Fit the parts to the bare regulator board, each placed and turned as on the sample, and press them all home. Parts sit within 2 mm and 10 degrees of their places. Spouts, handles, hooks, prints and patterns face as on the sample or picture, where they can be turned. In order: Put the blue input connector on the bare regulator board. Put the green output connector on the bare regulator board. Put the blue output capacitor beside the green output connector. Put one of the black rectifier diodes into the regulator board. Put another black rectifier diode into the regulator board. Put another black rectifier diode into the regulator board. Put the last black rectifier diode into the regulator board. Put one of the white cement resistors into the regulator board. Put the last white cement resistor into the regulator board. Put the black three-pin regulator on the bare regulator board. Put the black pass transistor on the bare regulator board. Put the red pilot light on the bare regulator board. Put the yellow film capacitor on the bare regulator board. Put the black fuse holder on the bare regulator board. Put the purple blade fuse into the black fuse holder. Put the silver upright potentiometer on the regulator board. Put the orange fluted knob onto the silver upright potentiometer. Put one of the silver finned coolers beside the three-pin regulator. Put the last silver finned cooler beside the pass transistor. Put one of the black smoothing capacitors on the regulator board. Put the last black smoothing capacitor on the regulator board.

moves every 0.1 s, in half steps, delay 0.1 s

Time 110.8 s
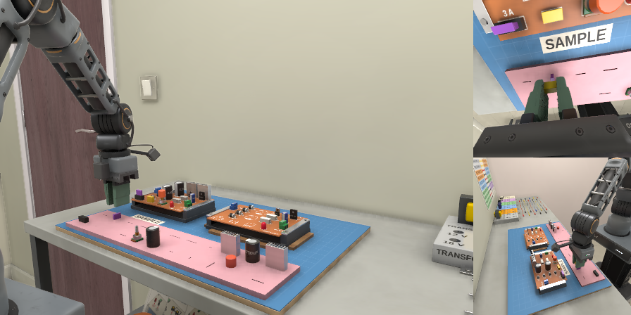C510 R434561459500600500580500440017e419461393

R619500453
R619500453
R621500453
R621500453
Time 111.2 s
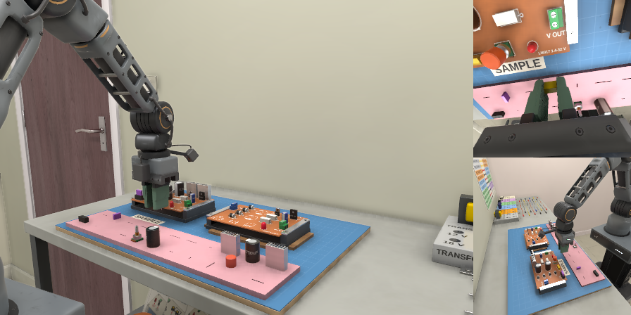C510 R459561448500600500580500440017e428460388

R621500453
R619500455
R613500457
R602502460
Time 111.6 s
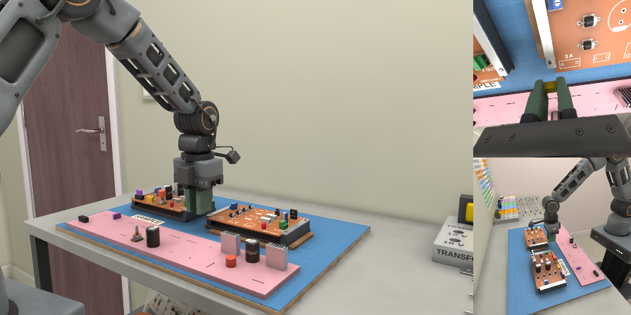C510 R484561439500600500580500440017e438461386

R575504471
R548504483
R523502492
hold
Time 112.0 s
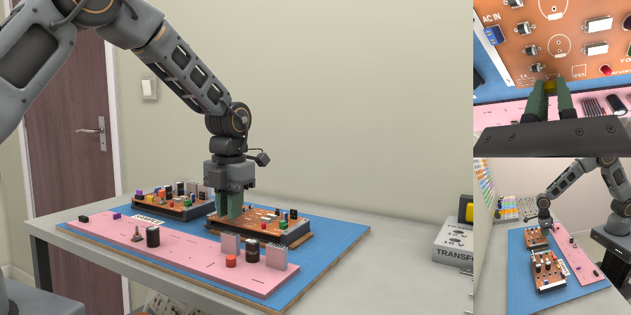C510 R498561433501600500580499440017e446464384

hold
hold
R500504502
R500506502
R500506502
